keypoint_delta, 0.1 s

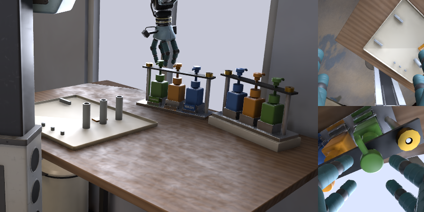R 40 300 1669, 10 99 9, -55 -3 83, 42, tips 19 -29 131, 19 30 131, -19 28 131, -19 -28 131. L -472 26 1593, 0 100 0, 100 0 -9, 112, tips 19 66 131, 19 -66 131, -19 -66 131, -19 66 131. Base. Camera 478, 2 28 96, 100 -6 0

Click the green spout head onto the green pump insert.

R500490499497500503501500495t500501500i500499500m500501500r500500500 L500500500500500500500500500 B500500500
